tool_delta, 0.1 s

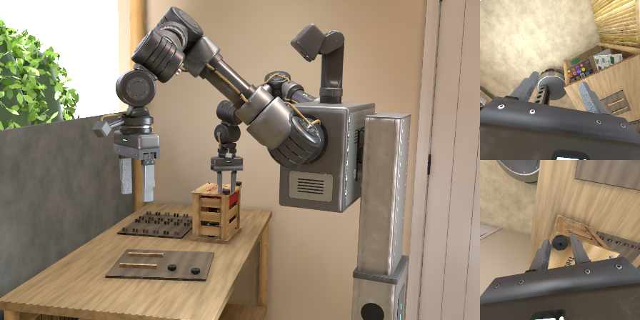R -42 413 1986, 0 100 0, -95 0 -32, 38. L -205 236 1097, 1 100 0, -62 1 78, 80. Base. Camera 618, 0 15 99, 100 -2 0

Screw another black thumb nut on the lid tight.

R500501500500500446500 L500500500 B500500500
